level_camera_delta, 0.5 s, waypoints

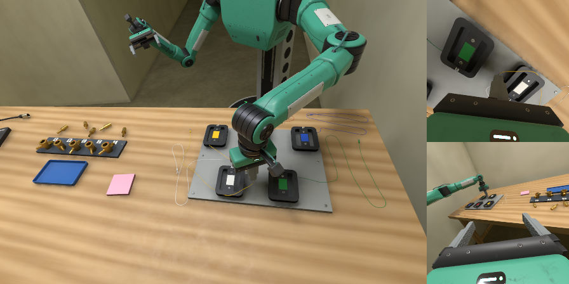R -363 400 980, 36 16 -92, -93 14 -34, 110. L 42 535 344, 0 100 0, -96 0 -28, 0. Camera 586, -10 74 67, 99 13 0

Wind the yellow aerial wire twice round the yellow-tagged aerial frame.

R501501500 L562510580500469500501
